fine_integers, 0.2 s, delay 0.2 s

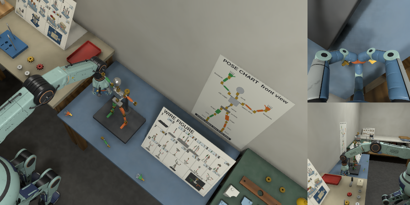R 635 -106 687, -3 -9 -100, -8 99 -9, 8, tips 0 -11 131, 9 2 131, -13 8 132. Base. Camera 63 -682 2192, 41 18 -89, 56 -82 9
63500,-10627,68668,1167,-31047,1368,789,0,-1147,13140,854,155,13064,-1349,799,13171,0,0,0

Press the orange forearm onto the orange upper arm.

63443,-10625,68975,1165,-31020,1358,0,0,-546,12702,-31,-10,12350,-44,17,12367,16,-2,0
